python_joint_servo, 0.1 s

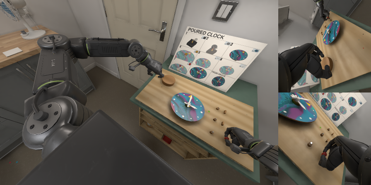R joints 91 75 -113 138 37 -57 70, 416 -229 32, 0 0 -100, 98 18 0, 3, tips 15 26 90, 16 47 92, 5 37 54, -8 35 48, -18 34 44. L joints 98 69 -102 115 104 -42 -47, 493 203 121, 33 0 -95, -17 98 -6, 18, tips 14 -18 90, 14 -61 91, 5 -37 62, -8 -34 55, -18 -33 50. Torso joints 682. Base. Camera 112 44 503, 48 35 -80, 59 -81 0
right.servo_j([1.584, 1.307, -1.970, 2.400, 0.652, -0.997, 1.220])
right.gripper.move(0.003)
right.move_thumb(0.015, 0.026, 0.090)
right.move_index(0.016, 0.047, 0.092)
right.move_middle(0.005, 0.037, 0.054)
right.move_ring(-0.008, 0.035, 0.048)
right.move_little(-0.018, 0.034, 0.044)
left.servo_j([1.709, 1.209, -1.781, 2.008, 1.818, -0.737, -0.827])
left.gripper.move(0.018)
left.move_thumb(0.014, -0.018, 0.090)
left.move_index(0.014, -0.061, 0.091)
left.move_middle(0.005, -0.037, 0.062)
left.move_ring(-0.008, -0.034, 0.055)
left.move_little(-0.018, -0.033, 0.050)
torso.move(0.682)
base.move(0.000, 0.000, 0.000)

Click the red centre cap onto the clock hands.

right.servo_j([1.612, 1.297, -1.949, 2.410, 0.703, -1.019, 1.201])
right.gripper.move(0.000)
right.move_thumb(0.015, 0.037, 0.085)
right.move_index(0.017, 0.037, 0.086)
right.move_middle(0.005, 0.038, 0.054)
left.move_middle(0.006, -0.037, 0.062)
left.move_ring(-0.008, -0.033, 0.055)
left.move_little(-0.017, -0.033, 0.050)
